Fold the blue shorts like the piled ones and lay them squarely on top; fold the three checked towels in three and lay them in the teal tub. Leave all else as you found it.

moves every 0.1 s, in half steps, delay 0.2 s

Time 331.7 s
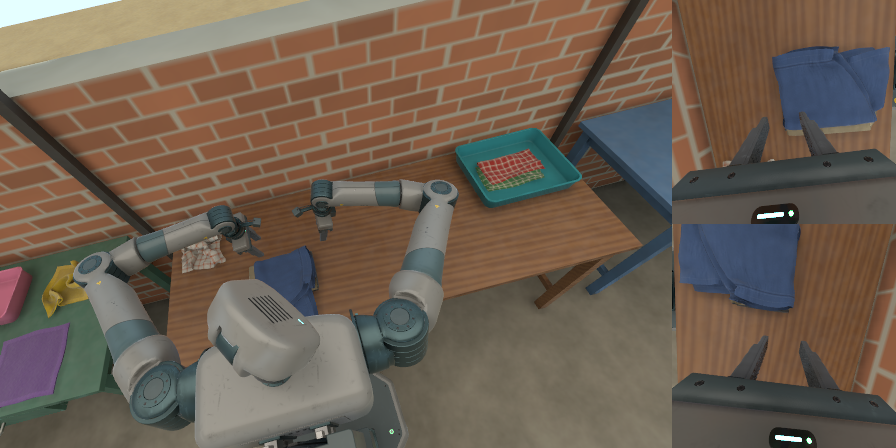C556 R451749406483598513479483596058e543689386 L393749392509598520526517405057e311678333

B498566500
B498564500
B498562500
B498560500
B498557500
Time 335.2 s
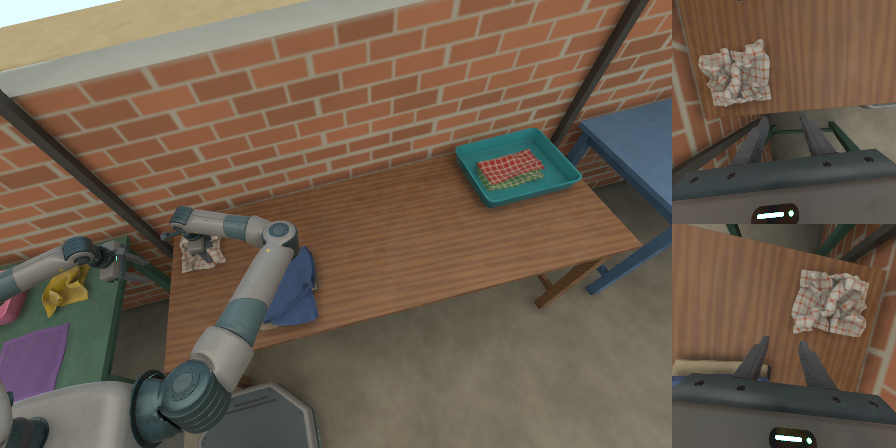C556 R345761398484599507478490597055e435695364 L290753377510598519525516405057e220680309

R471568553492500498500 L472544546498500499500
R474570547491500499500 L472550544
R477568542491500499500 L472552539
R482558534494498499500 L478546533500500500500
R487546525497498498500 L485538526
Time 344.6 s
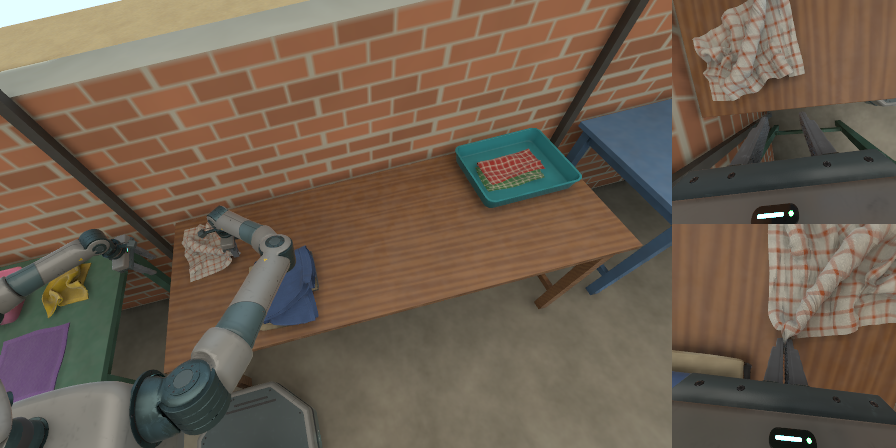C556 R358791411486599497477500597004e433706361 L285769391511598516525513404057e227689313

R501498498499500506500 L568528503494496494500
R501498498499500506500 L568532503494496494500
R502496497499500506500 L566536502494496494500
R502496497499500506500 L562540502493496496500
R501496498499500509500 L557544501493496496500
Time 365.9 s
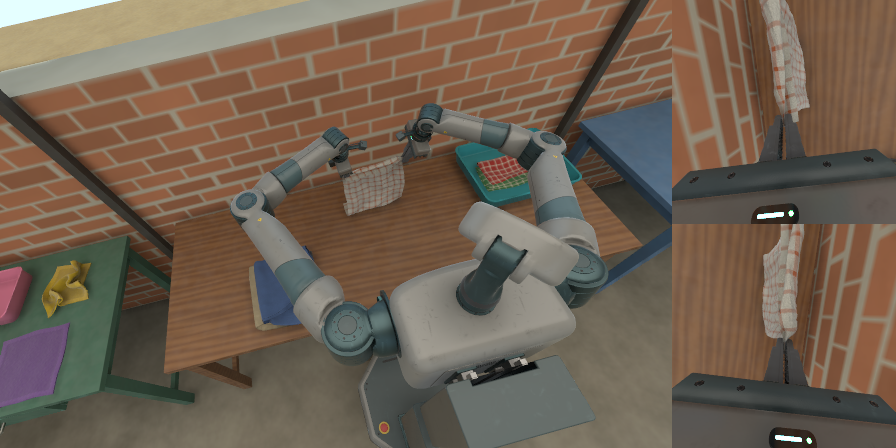C556 R542735473480595526482470594004e633682420 L485735459506594532526530408006e423672374

R515554439489498498500 L513554438489502496500
R515552439489498498500 L513552438489502496500
R513552438489498498500 L514552436488502497500
R513552438490500497500 L515550439489502498500
R513552438489498496500 L513552438489502498500
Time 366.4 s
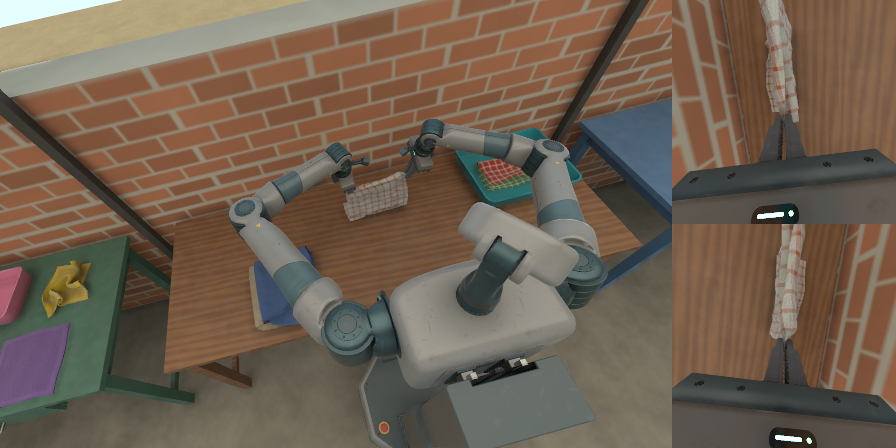C556 R545745462481596520480477595004e638688418 L487745449508596526526523406006e420676372

R515552439488498497500 L512552440488502497500
R514550441486498496500 L512552440486502496500
R514552441483498497500 L514552441484502495500
R512552440483498497500 L515552439483502497500
R514552441483498497500 L515552439483502497500
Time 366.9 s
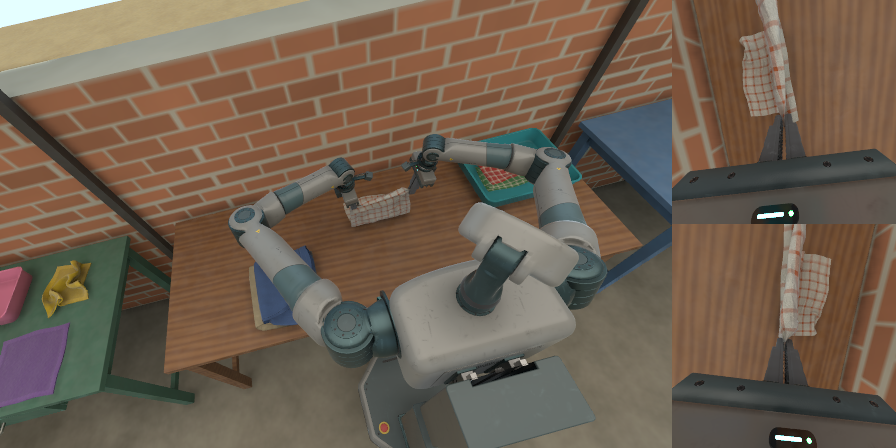C556 R548756451483598512479485597004e640694416 L490756437510598518525515404006e418683369

R513552438484498495500 L514552441483502497500
R513552438484498495500 L515552439483502497500
R514552436482498494500 L513552438481502496500
R513550438481498496500 L513550438482504494500
R514548436481496496500 L514548436484504495500e501524494
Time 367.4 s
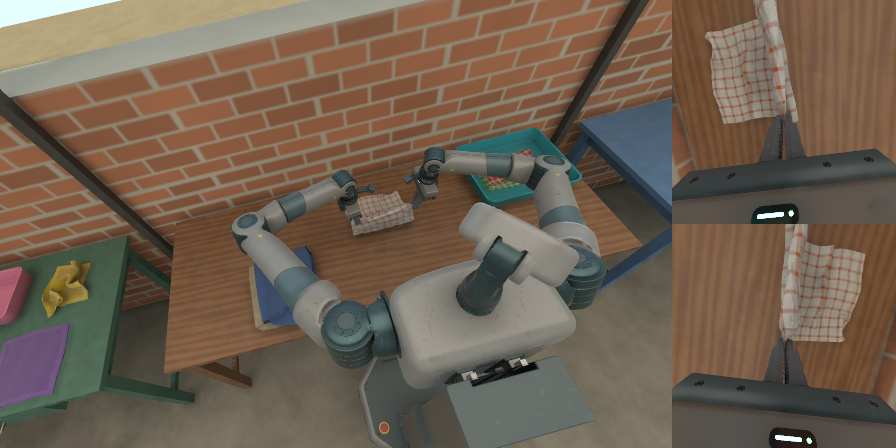C556 R551767439486599500477496597004e642700413 L493767425512599507524503403006e418689368

R514548436483496497500 L515546435484504495500e503524495
R515544435483496497500 L515544432483502497500
R516544433481498496500 L515544432481502496500
R516540430478498494500 L515540432477502496500
R517538429472496493500 L516540430472504493500
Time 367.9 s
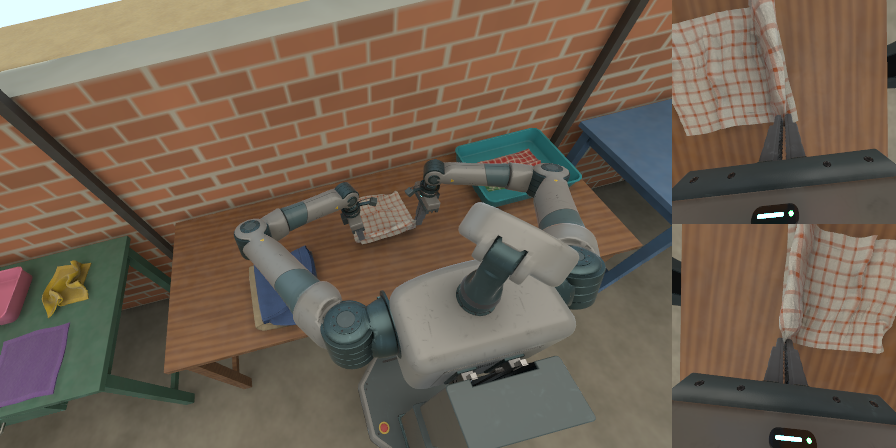C556 R554777426488599488475509597004e643705411 L496777412515599495522491403006e418694366

R516534430467496492500 L516536430467506492500
R515530432467494492500 L515530432466506491500
R514524441469496493500 L514524441471504494500
R510516452477496496500 L512516452477504496500
R507510469486498496500 L508510467486502496500
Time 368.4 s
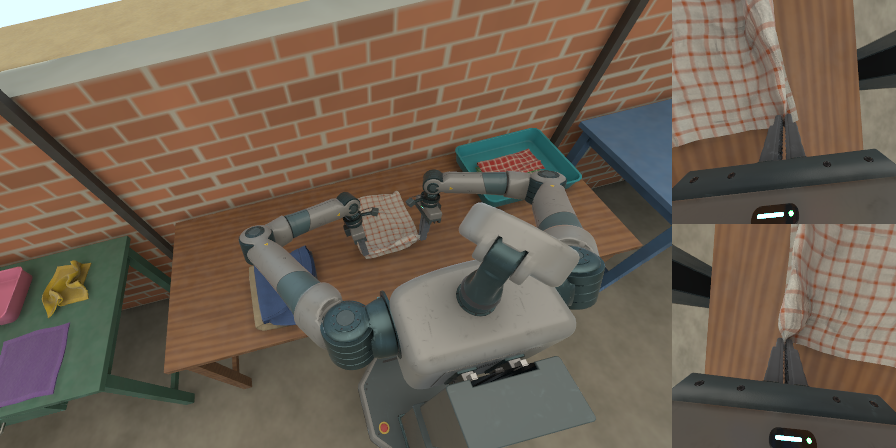C556 R557785413494595469474529592004e642711409 L499785399520595475518471406006e420701366

R504504481492498498500
hold
hold
hold
hold
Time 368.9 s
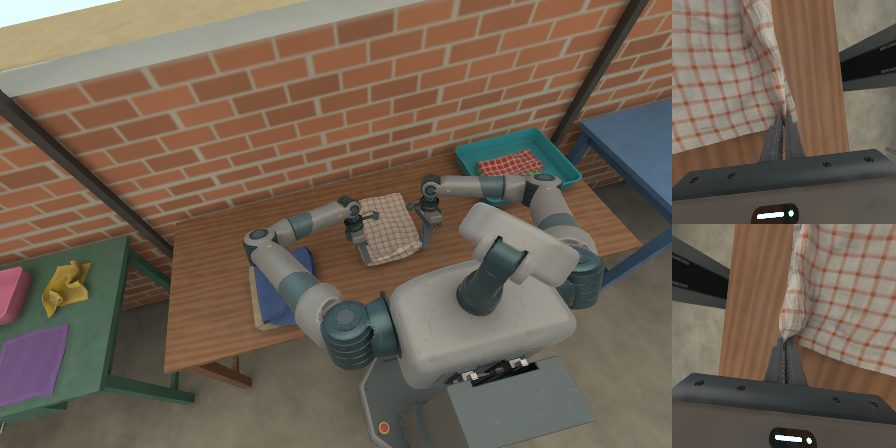C556 R558787408496592460473537589004e641712409 L500787394521592467516463409006e421703366

hold
R500498500
R502498501 L500500500
hold
hold
L501498498
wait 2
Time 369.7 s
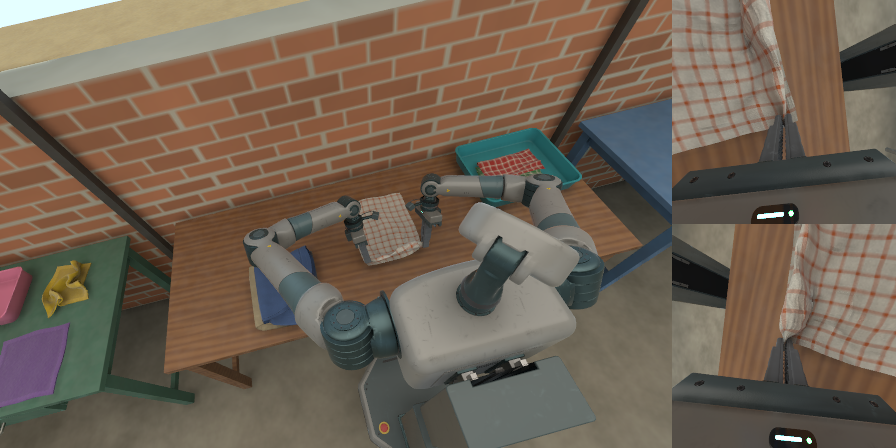C556 R558787408496592460473537589004e641712409 L500787394522592467516463409006e421703366

R501510494498500499500 L501510494496500500500
R502524489494500499500 L503524488494502499500
R504538481488498497500 L504536481488502497500
R503540479486498496522 L505540480486502496520
R504530477488498497500 L505530480488502497500
R503518479496500500509 L504518477496500500507
R507506472508502502500 L506506471508498502500
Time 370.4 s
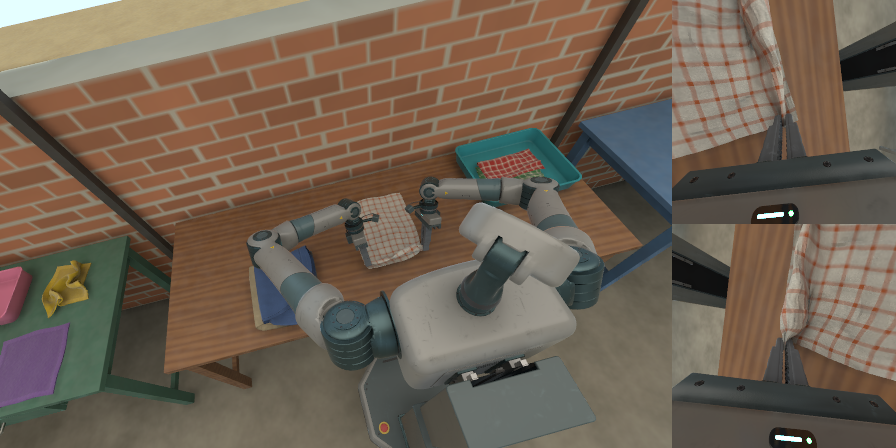C556 R559793406498589455473543586026e638716408 L501793392523589461515457411026e424707366

R511502462521504503503e540494487 L507502460520498505500
R513500450529504506500 L511500451530496508500
R512498444533504508505 L514496445533496508508
R512486444533504508500 L514486445533496508500
R510474452532504509505 L511474453532496505505
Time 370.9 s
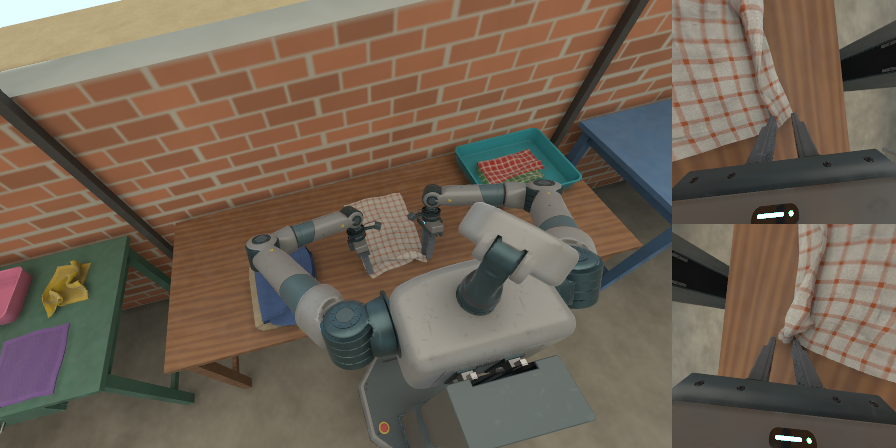C556 R561795398495594466474532591036e646716405 L503795384520594472518468407036e419707362

R506458471526504506500 L508458470527496505500
R502446489520504505505 L502446489521496503505e481470496
R497436510516502505500 L498436511517498503500
R494432522512502503505 L495434525512498503505
R493440531512502503500 L493440531512498503500
